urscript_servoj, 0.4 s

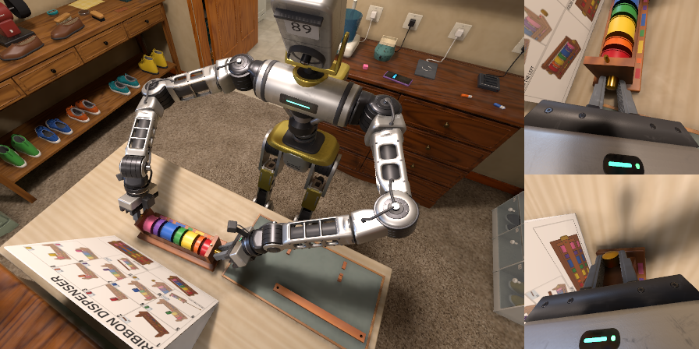R joints 68 57 -77 88 -111 65 117, 548 -330 49, 36 3 -93, -93 -8 -36, 27. L joints 85 25 -111 88 -95 18 -27, 521 -42 51, 32 -68 -66, -93 -9 -35, 21. Torso joints 446. Base. Camera 688 178 799, -53 -27 -81, -47 88 1
servoj([1.1842, 0.9982, -1.3375, 1.5332, -1.9389, 1.1374, 2.0451]) # right
rq_move(193) # right
servoj([1.4766, 0.4284, -1.9414, 1.5323, -1.6563, 0.3152, -0.4754]) # left
rq_move(206) # left
set_torso([0.446])
set_base([0.000, 0.000, 0.0000])

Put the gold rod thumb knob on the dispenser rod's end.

servoj([1.3236, 0.7381, -1.4022, 1.0998, -1.7259, 1.5059, 1.8309]) # right
rq_move(212) # right
servoj([1.2844, 0.4909, -1.7484, 1.6463, -2.4004, 0.4067, -0.1159]) # left
rq_move(226) # left
set_torso([0.445])
